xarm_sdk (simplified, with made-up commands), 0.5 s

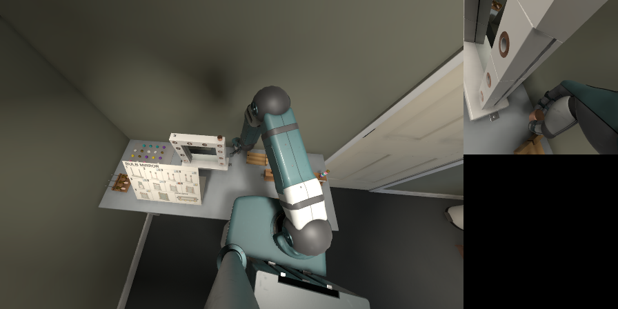R 488 258 163, -5 -9 -99, 83 56 -9, 19, tips 15 28 124, 22 63 126, 4 62 125. Base. Head 12 62. Camera 3 187 1028, 46 10 -88, 22 -98 0
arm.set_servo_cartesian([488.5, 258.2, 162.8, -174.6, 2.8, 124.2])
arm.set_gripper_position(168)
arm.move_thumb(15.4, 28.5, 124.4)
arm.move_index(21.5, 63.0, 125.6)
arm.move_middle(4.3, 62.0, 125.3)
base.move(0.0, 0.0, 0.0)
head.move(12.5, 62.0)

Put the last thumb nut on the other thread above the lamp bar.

arm.set_servo_cartesian([519.6, 327.4, 260.6, -168.3, 3.9, 132.5])
arm.set_gripper_position(37)
arm.move_thumb(18.2, 49.3, 118.2)
arm.move_index(20.1, 49.2, 121.1)
arm.move_middle(4.7, 56.2, 122.7)
